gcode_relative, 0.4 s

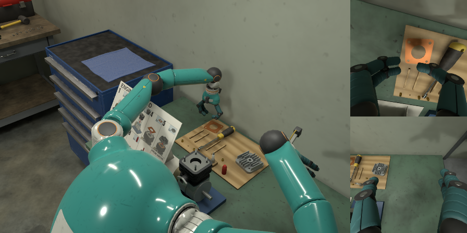R 463 -252 306, 70 6 -72, 8 -100 0, 126, tips 0 -75 146, 12 74 147, -12 74 147. L 668 290 68, 0 2 -100, 18 -98 -2, 30, tips 0 24 130, 12 -23 130, -12 -22 131. Base. Camera -290 -567 1017, 52 61 -60, 76 -65 0

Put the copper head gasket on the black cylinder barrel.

T2 G91 G1 X0.7 Y0.6 Z-18.4 A0.2 B0.1 C0.3 S29.4
